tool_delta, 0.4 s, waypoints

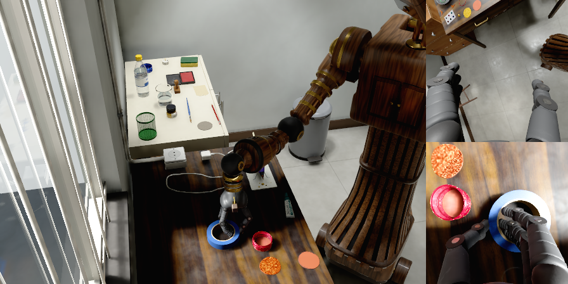R 52 1171 1034, 3 93 -37, -100 0 -9, 10, tips 0 -20 144, 23 17 146, 0 8 146, -23 16 146. L 792 812 923, -36 91 -19, 23 28 93, 126, tips 0 76 145, 23 -74 147, 0 -74 147, -23 -74 147. Camera 1953, -1 61 79, 100 2 0

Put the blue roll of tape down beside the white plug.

R475511453495501511490t500523490i500487495m500487494r500486495 L500500500500500500500
